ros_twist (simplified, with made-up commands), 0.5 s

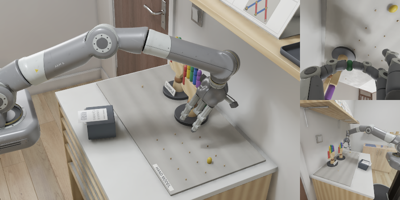R 772 -138 145, 4 37 -93, -92 -34 -17, 10, tips 0 -19 157, 30 94 176, 0 14 159, -30 95 176. Base. Camera 100 -1262 1127, 30 75 -59, 93 -37 0

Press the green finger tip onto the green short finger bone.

twist: {linear: {x: -0.008, y: 0.051, z: 0.168}, angular: {x: 0.52, y: -0.99, z: 1.20}}
gripper: {position: 0.000}
thumb: {thumb_x: 0.000, thumb_y: 0.000, thumb_z: 0.000}
index: {index_x: 0.000, index_y: 0.000, index_z: 0.000}
middle: {middle_x: 0.000, middle_y: 0.000, middle_z: 0.000}
ring: {ring_x: 0.000, ring_y: 0.000, ring_z: 0.000}
cmd_vel: {linear: {x: 0.000, y: 0.000}, angular: {z: 0.000}}
